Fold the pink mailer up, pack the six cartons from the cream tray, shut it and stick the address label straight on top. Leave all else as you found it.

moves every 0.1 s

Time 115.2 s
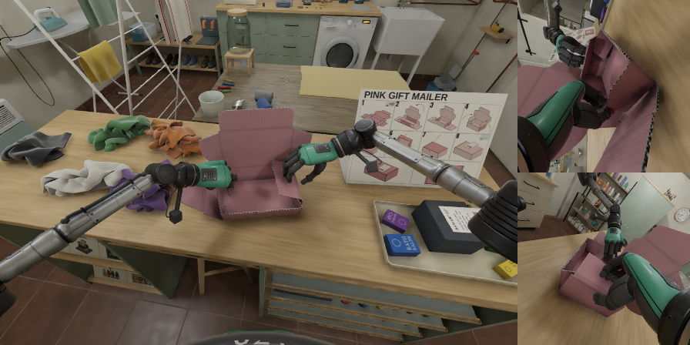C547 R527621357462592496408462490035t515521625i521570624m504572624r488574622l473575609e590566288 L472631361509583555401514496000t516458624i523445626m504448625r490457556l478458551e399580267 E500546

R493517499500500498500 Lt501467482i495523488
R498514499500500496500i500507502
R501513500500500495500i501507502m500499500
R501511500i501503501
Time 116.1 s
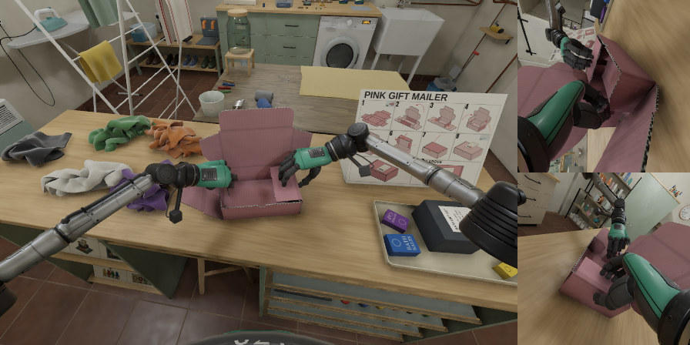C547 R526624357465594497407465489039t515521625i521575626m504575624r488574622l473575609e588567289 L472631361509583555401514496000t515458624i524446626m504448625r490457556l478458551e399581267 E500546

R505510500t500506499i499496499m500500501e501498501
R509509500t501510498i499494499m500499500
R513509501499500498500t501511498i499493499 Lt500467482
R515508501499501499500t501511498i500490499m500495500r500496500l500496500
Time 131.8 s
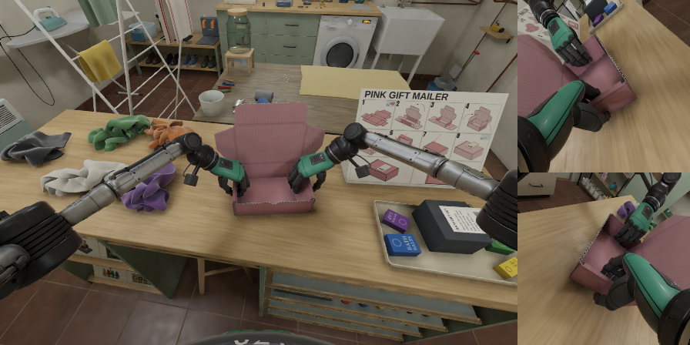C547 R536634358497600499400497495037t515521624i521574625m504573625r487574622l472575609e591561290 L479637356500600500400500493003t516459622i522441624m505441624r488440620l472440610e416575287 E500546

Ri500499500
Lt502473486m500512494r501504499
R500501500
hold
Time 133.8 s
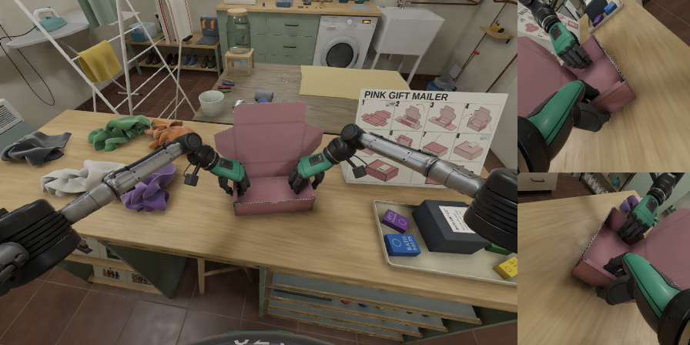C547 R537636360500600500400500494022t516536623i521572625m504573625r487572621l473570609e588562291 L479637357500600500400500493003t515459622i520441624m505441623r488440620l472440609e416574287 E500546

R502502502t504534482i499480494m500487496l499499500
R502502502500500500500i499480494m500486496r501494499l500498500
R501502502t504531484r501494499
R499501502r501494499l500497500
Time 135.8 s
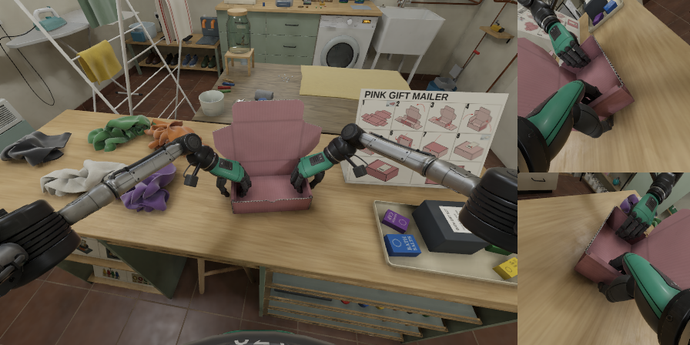C547 R538637361499600500400499494003t516545622i520563624m504564624r488564621l472564609e586562292 L479638356500600500400500492031t515477624i520431625m504431625r488431621l472429609e415574286 E500546

Li501499500
hold
Rt503525486i500484494m500489495r500495498
hold
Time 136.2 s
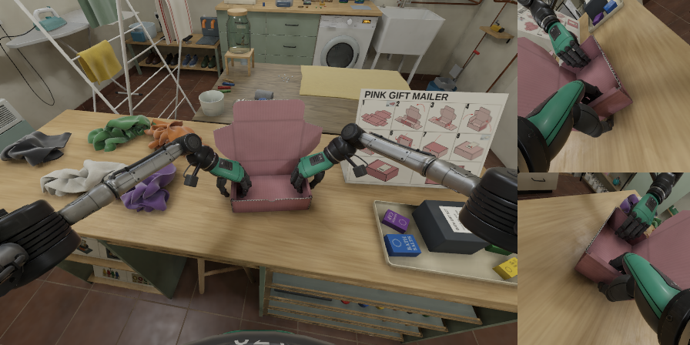C547 R538637361500600500400500494003t516545622i520564624m504564624r487564621l472564609e586562292 L479638356500600500400500492031t515477624i521430625m504430625r488430621l473428609e415574286 E500546

hold
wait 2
L499499499
hold
hold
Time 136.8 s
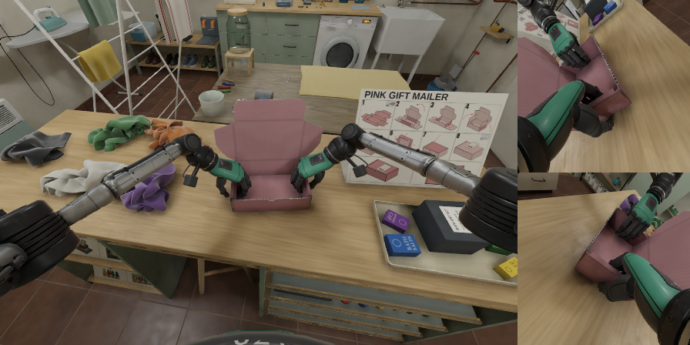C547 R538637361500600500400500494003t516545622i520564624m503564624r487564621l472564609e586562292 L478638356500600500400500492031t515477624i521430625m504430625r488430621l473428609e415574286 E500546

Rt503524487m501489495
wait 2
L500481500
L500464500
L500454499501498500500
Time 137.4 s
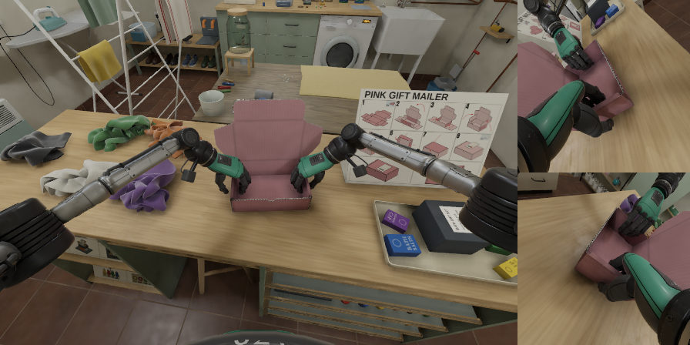C547 R538637361500600500400500494003t516545622i520564624m504564624r487564621l472564609e586562292 L479631356500600500400500492031t515477624i521430625m504430625r488430621l473428609e413573286 E500546

Rt502523487l500499500 L501460497500496500500
L502470493500490500500
L503480490500484499500
L503486487500480498500
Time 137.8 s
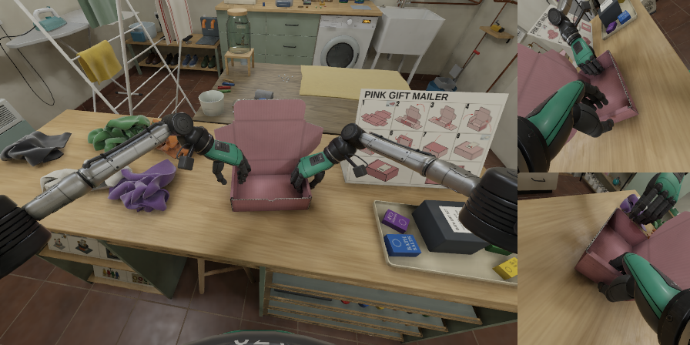C547 R538637361500600500400500494003t516545622i520563624m504563624r487563620l472563609e586562292 L479618354500600501402500479031t515477624i521430625m504430625r488430621l473428609e406570284 E500546

L503487487500480498500
Rt502523488m501488494 L503486488500480498500
L503487488500481498500e485495490
L503491492500488499500
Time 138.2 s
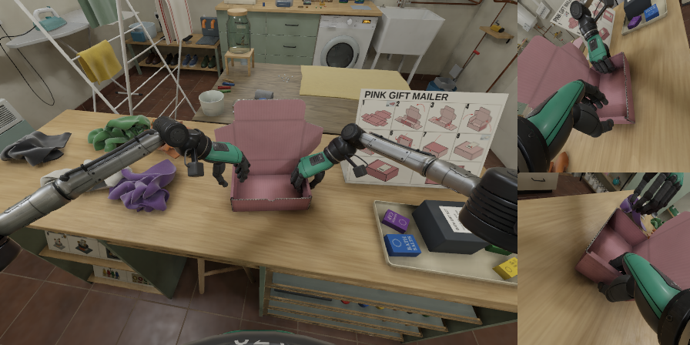C547 R538637361500600500400500494003t516545622i520563624m504563624r487563620l472563609e586562292 L481613349503600502412503453031t515476624i521430625m504430625r488430621l473428609e399569279 E500546

L501497497500495500500
L501500500
hold
hold
Lt505498500i500496500m499499501
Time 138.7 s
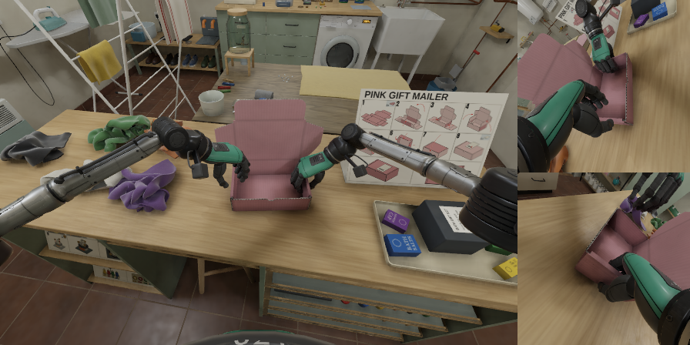C547 R538637361500600500400500494003t516545622i520563624m504563624r487563620l472563609e587562292 L481612348503600502414503449031t515476624i521430625m504430625r488430621l473428609e398568278 E500546

Lt529485498i501477500m499486504r499494501l500499500
Lt548465485i503454493m499461503r498477502l497489499
Lt546447469i505438475m500432487r496447493l492475495
Lt520440457i504453474m501436476r496437478l489459482
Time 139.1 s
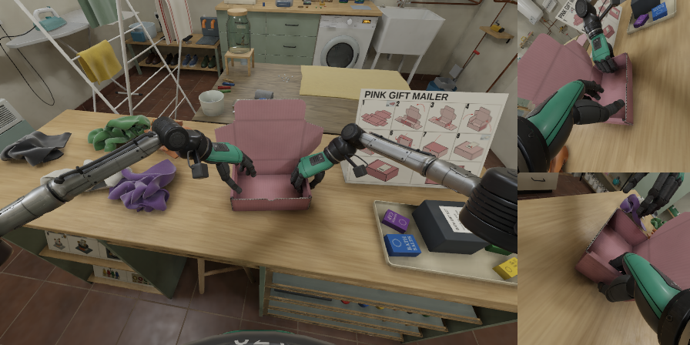C547 R538637361500600500400500494003t516545622i520563624m504563624r487563620l472563609e587562292 L481612348503600502414503449043t563446612i524384619m503390628r486404624l469416608e398568279 E500546

Lt494452463i502476483m501459476r497456479l491463478
Lt487472478i501491491m501484486r499480486l495476483
Lt494491492i499501501m500496496
Lt498506505i494522517m499521515r500507506l500500499
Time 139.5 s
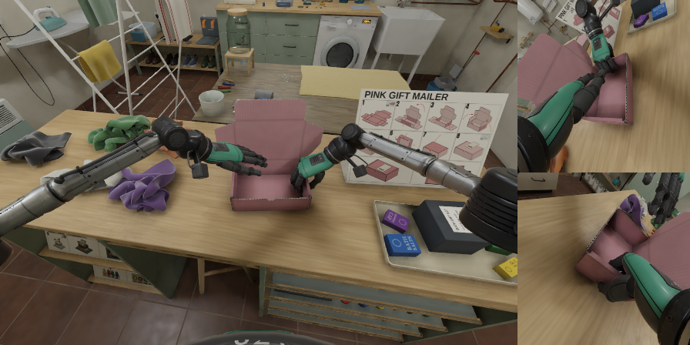C547 R538637361500600500400500494003t516545622i520563624m504563624r487563620l472563609e587562292 L481612348503600502414503449029t560399575i526359600m504349604r483359602l460378587e398568279 E500546

Rt501523488i500485495m501488493r501495498 Lt493521513i490555528m499569519r502547519l503522515
Lt482535512i493580521m501599487r505589499l510563512
Lt470544501i497570507m503580458r507587460l516578482
Lt472537494i501540497m502538456r506550446l512556459
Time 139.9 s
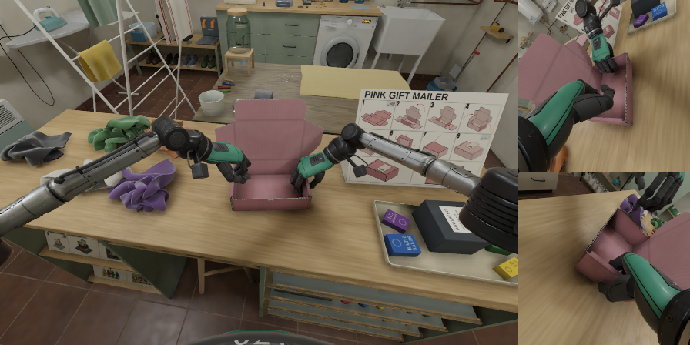C547 R538637361500600500400500494003t516545622i520563624m504563623r488563620l472563609e586562292 L481612348502600502414503449000t542431588i516436628m505448600r488448603l468441599e398568278 E500546

Li501514497l509520462
Li500504499m500502493
Lt494502496m500500495r500500497l501500494
L499503506500501500500i500501500
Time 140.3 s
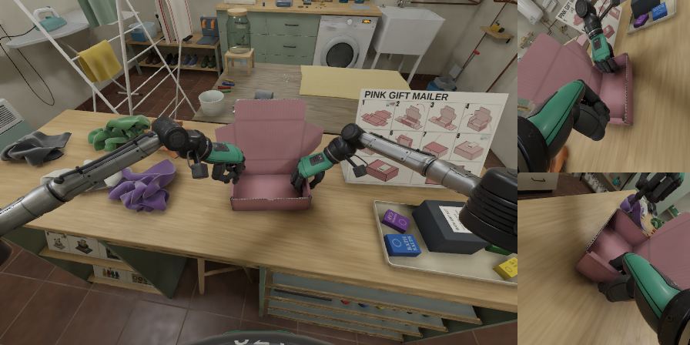C547 R538637361500600500400500494003t516545622i520563624m504563623r488563620l472563609e586562292 L481612348503600502414503449000t523455582i517451625m506457577r490460567l477461561e398568278 E500546

L498509518500503500500t499500498
L497514529500505500500t499501499
L497517533500505500500
L498517526500504500500
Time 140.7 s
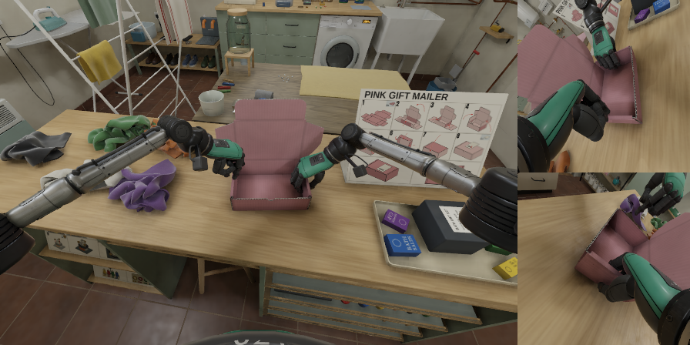C547 R538637361500600500400500494003t516545622i520563624m504563623r488563620l472563609e587562292 L480617358503600501411503454000t521456581i517452625m506456575r490460566l477461560e404570283 E500546

L499515513
L499515503
L499516500
L500512500
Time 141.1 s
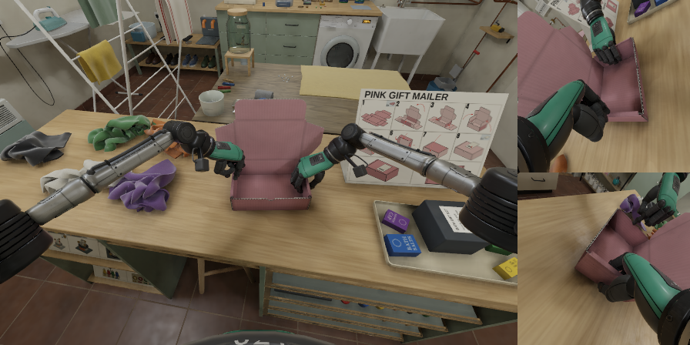C547 R538637361500600500400500494003t516545622i520563624m504563623r488563620l472563609e586562292 L480623361503600501410503456000t521456581i517452625m506456575r490460566l477461560e408571284 E500546

L499508500
Ri500484495m500487493 Li500502499
L499501500
hold
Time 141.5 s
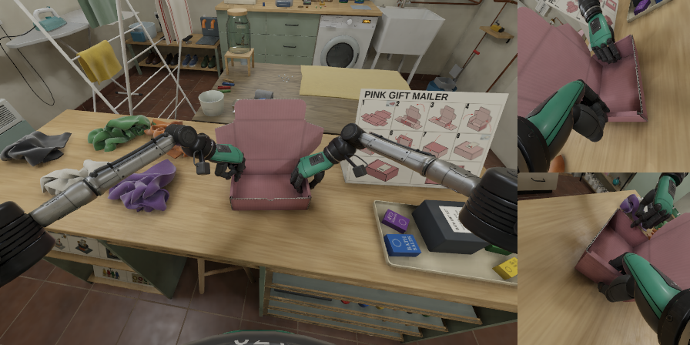C547 R538637361500600500400500494003t516545622i521563625m504563623r488563620l472563609e586562292 L480625361503600501410503456000t521456581i517450625m506456575r490460566l477461560e408572284 E500546

L499499500i500503499
L500494500
L499488501i500504499
L496486502500501500500
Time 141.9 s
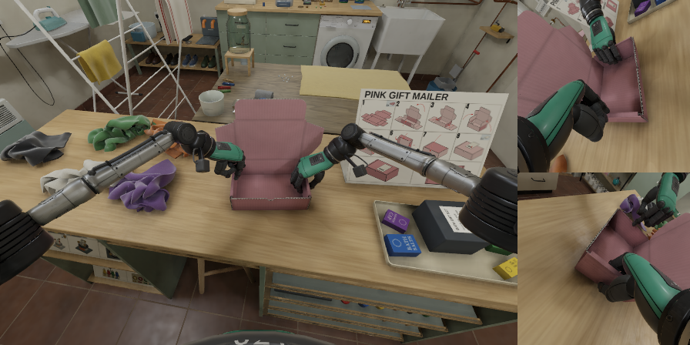C547 R538637361500600500400500494003t516545622i521563625m504563623r488562620l472563609e586562292 L480622361503600501410503456000t521456581i517451625m506456575r490460566l477461560e408571284 E500546

L494491503i501504499
L495499503i500501500
L498507501i500499500
L500511500
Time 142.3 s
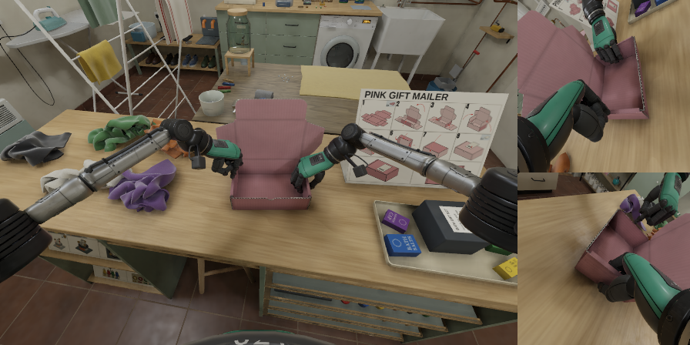C547 R538637361500600500400500494003t516545622i521563625m504563623r488562620l472563609e587562292 L478622362503600502410504456000t521456580i518455623m506456575r490460566l477461560e407571284 E500546

L501512499i500498501
Lt500499500i499495502
L499512498
Li499496501
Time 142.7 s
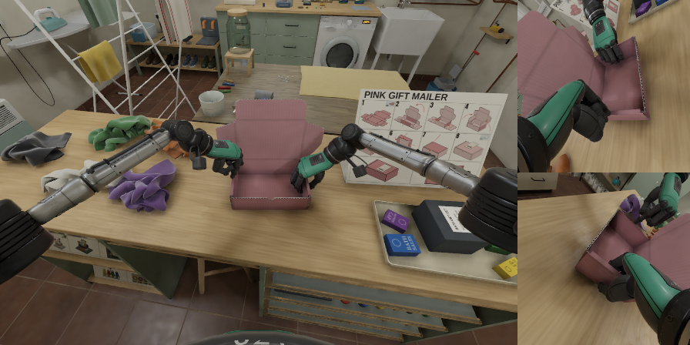C547 R538637361500600500400500494003t516545622i521563625m504563623r488562620l472563609e586562292 L478622363504600502410504456000t521456580i518456623m506456575r490460566l477461560e408571285 E500546

Li499494502
hold
Rt501520491i500487496m501489495l500499500 Li499495502
Rt500508497i500495498m500496498r500499499 Li499494502
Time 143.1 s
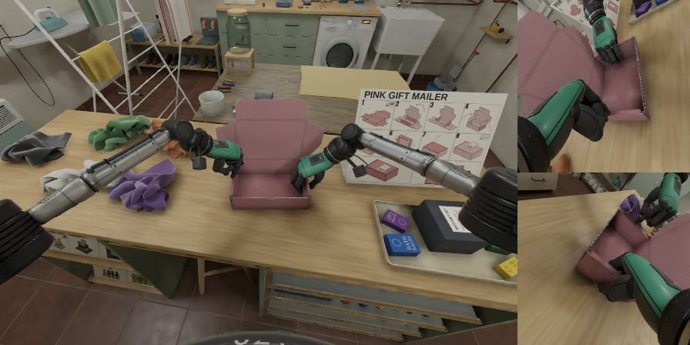C547 R538637361500600500400500494004t516544622i521563625m504563623r488562620l472562609e586562292 L478622363504600502410504456000t521456580i518456623m506456575r490460566l477461560e408571285 E500546

Rt500499500i500501500m500501500r500501500l500501500
Rl500502500 Li499493502
Rt500498500i500502500m500502500r500502500l500503500
Rt500498500i500502500m500502500r500503500l500503500 L498511498i499492503
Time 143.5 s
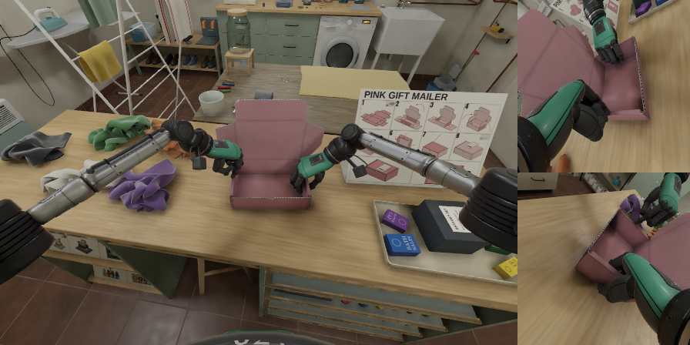C547 R538637361500600500400500494009t515542622i521566625m504565623r488564620l473565609e586562292 L478622363504600502410504456000t521456580i518455623m506456575r490460566l477461560e408571285 E500546

Rt500493500i500505500m500505500r500505500l500507500 Li498491503
Rt500485501i500508500m500509501r500507501l500507500 Li498490503
Rt500485502i500506501m500507502 Li498492503
Ri500502501m500503502r500502501 Li498491503
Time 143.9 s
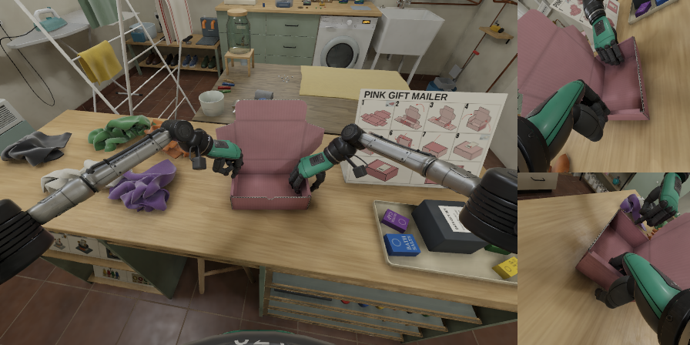C547 R538637361500600500400500494031t515528624i521574625m503574625r488571621l473572609e586562292 L478622363504600502410504457000t521456580i518454623m506456575r490460566l477461560e408571285 E500546

Rt500494501i500498500m500499501l500501500 Li498491503
Ri500496500m501497500 Li498491502
Rm500497500 Li498490502
Rm500498500
hold
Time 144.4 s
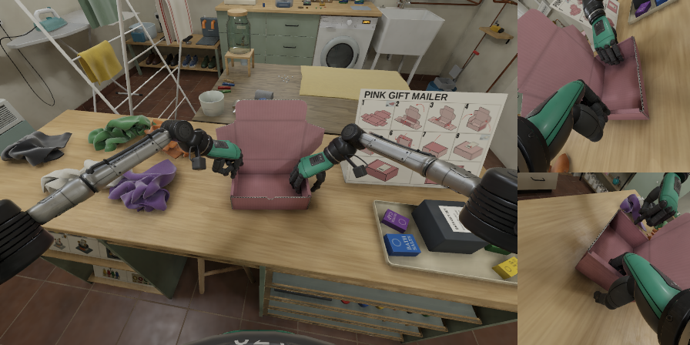C547 R538637361500600500400500494031t515524624i521570626m504570625r488571621l473572609e587562292 L478622363504600502410504457000t521456580i518455624m506456575r490460566l477461560e408571285 E500546

Li498489503
hold
hold
R500501502 Li498488503
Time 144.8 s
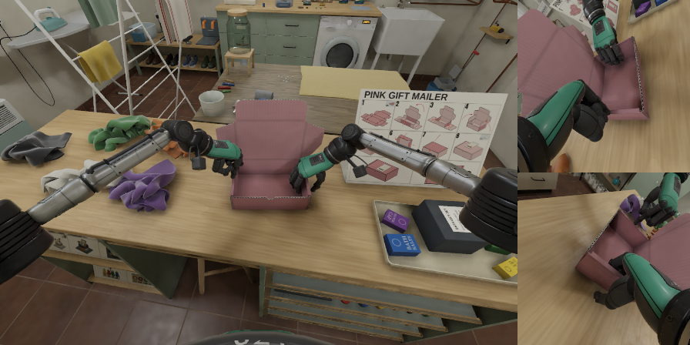C547 R538637361500600500400500494031t515524624i521570626m504570625r488571621l473572609e587562292 L478622363504600502410504457000t521456580i518455624m506456575r490460566l477461560e408571285 E500546

R500501503
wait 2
Li498487503
hold
R500493501
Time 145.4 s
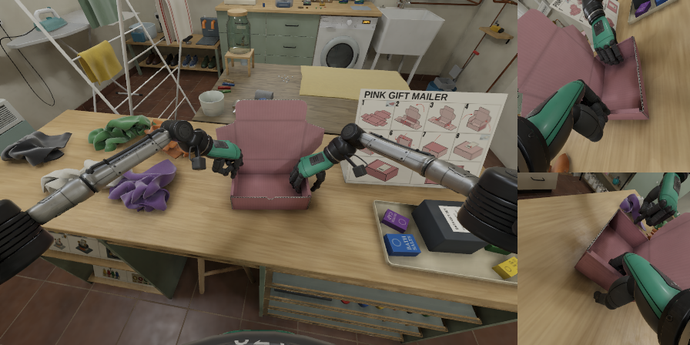C547 R538637362500600500400500494031t515524624i521570626m504570625r488571621l473572609e586562293 L478622363504600502410504457000t521456580i518454624m506456575r490460566l477461560e408571285 E500546

R500478501 Li498486503
R500464502
R500459501
R500464500499503500500 Li497485504
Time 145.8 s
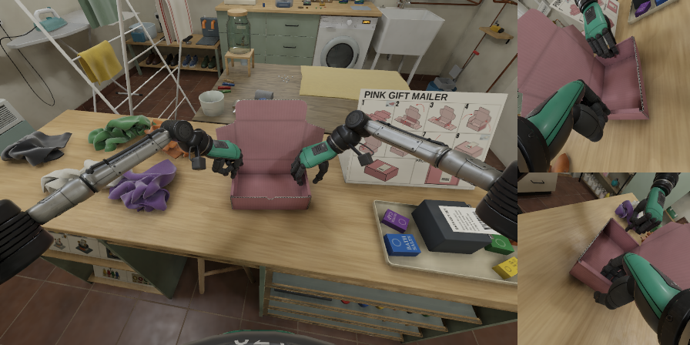C547 R538625362500600501400500494031t515524624i521570626m504570625r488571621l473572609e591558292 L478622363504600502410504457000t521456580i518454624m506456575r490460566l477461560e408571285 E500546

R499476496499510500500
R498486493499515501500e524491486 Li497485504
R498490491500518502500e525491484
R498490491500518502500 Li497485504
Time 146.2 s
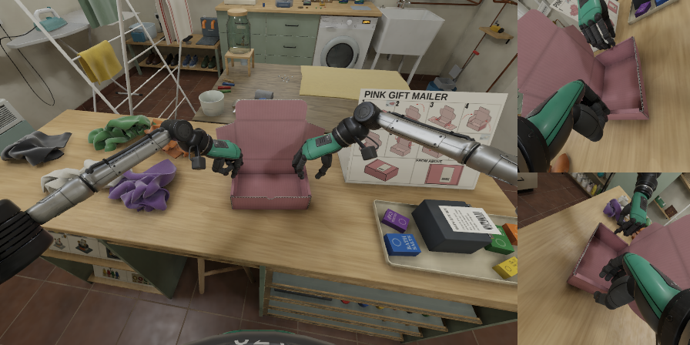C547 R537617359499600501401499512031t515524624i521570626m504570625r488571621l473572609e600553287 L478622363504600502410504457000t521456580i517453624m506456575r490460566l477461560e408571285 E500546

R497490491500518502500 Li497484504
R497491491500518501500
R498490491500518501500 Li497485503
R498491493500514501500
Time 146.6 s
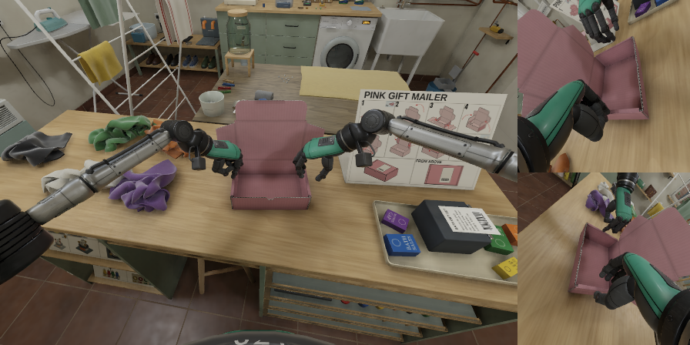C547 R536613355498600502407497536031t515524624i521570626m504570625r488571621l473572609e608550281 L478622363504600502410504457000t521456580i517452624m506456575r490460566l477461560e408571285 E500546

R499496497499508501500 Li497483504
Li497486504
Li498487504
Li497484504
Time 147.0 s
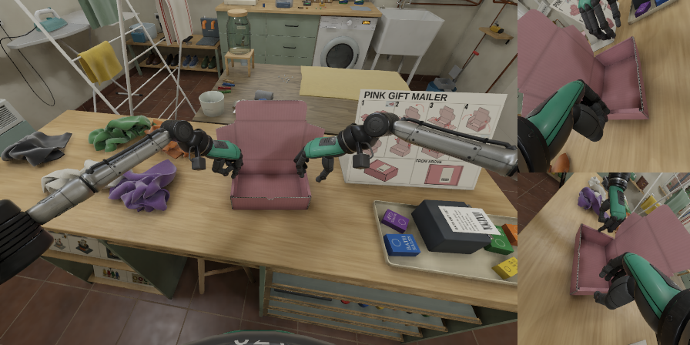C547 R536612354497600501410497543031t515524624i521570626m504570625r488571621l473572609e609550279 L478622363504600502410504457000t521456580i517452624m506456575r490460566l477461560e408571285 E500546

Ri500501500 Li497485503
Rt512505500i501510501m500504501 Li498486503
Rt537522494i503534497m500518503r499510502l499503500 Li498487503
Rt550542479i504553487m500549500r497534501l495516498 Li498493503
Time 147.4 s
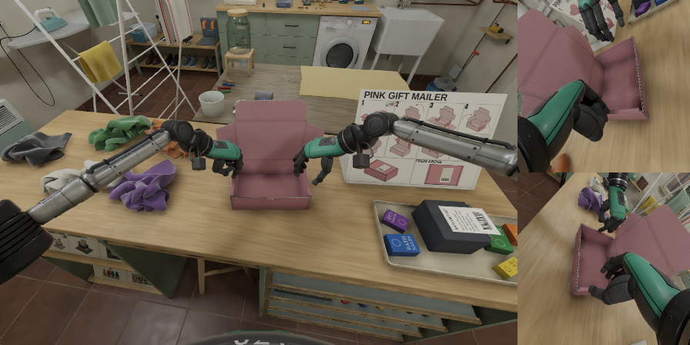C547 R536612354497600501410497543037t540535623i522592626m504582628r487576623l472574609e609550279 L478622363504600502410504457000t521456580i517452623m506456575r490460566l477461560e408571285 E500546

Rt539557463i505557475m501565487r496560487l491531491 Li499494503
Rt506560455m501555480r496558477l490538483 Li499495502
Rt489542467m501534478r498535480l493531482 Li499495502
Rt492518484m500514488l497517488 Li499493502
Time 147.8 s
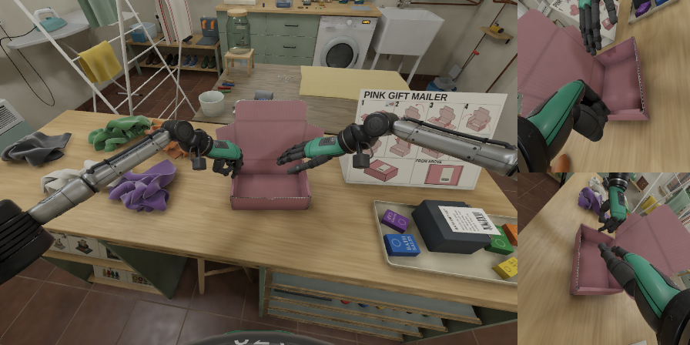C547 R536612354497600501410497542028t561600576i526639602m504648608r483639603l461616592e609550279 L478622363504600502410504457000t521456580i518454623m506456575r490460566l477461560e408571285 E500546

Rt498502499i497492507m500501499r500502499
Rt499486510i492468522m499466518r501480513l500495504 Li499495502
Rt489472515i491436526m500415509r503435516l504467515 Li499499501
Rt476460509i494423515m501405474r506407484l512430500 Li499495502
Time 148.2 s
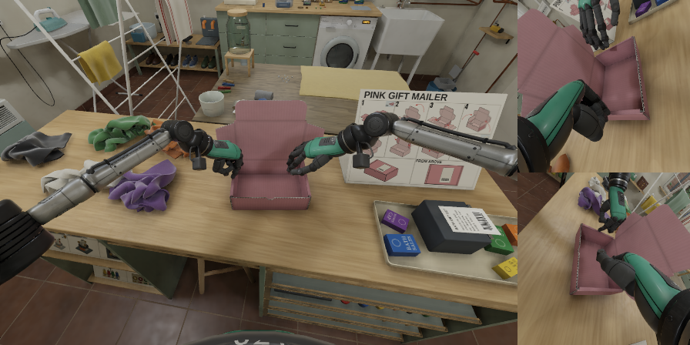C547 R536612354497600501410497542000t553583588i517594627m504587624r485595620l464598602e609550279 L478622363504600502410504457000t521456580i518455623m506456575r490460566l477461560e408571285 E500546

Rt466456498i499441502m502434454r506426450l515429470 Li499498501
Rt474469492i501470496r504466450l508457458 Li500499500
Rt485483493l506488472
Rt495495496i500495498m501498493r500500493l503500489 Li500499500
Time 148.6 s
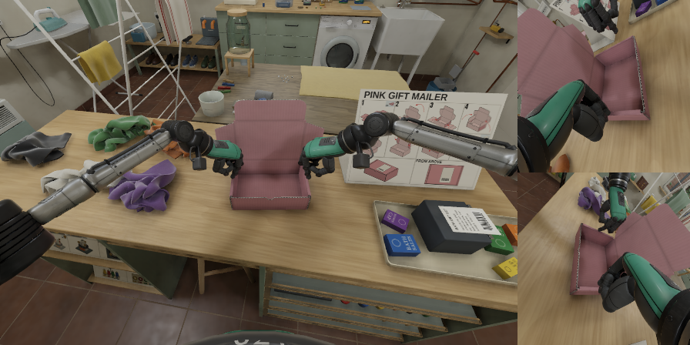C547 R536612353497600501410497543000t523546582i518550625m506544579r490540567l477538564e609549279 L478623363504600502410504456000t521456580i518456622m506456575r490460566l477461560e408571285 E500546

Rt497498498i500497499m500500495l501500495
Rm500500496 Li500499501
Li500500501
R500503505 Li500501500
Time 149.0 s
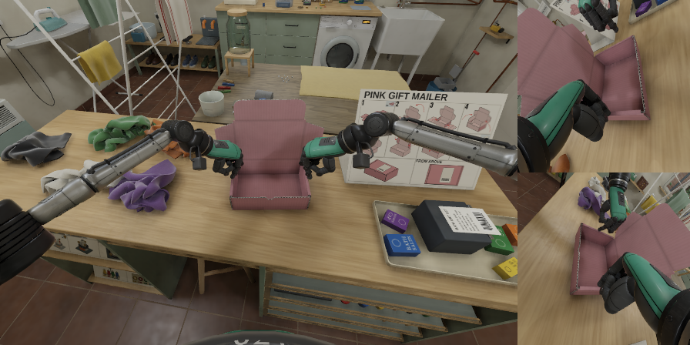C547 R536612354497600501410497542000t521544581i517548624m506544574r490541566l477539560e609550279 L478623363504600502410504456000t521456580i518457623m506456575r490460566l477461560e408571285 E500546

R500509514 Li501504498
R500515522500499500500 Li501504498
R500517525 Li501504498
R500517521
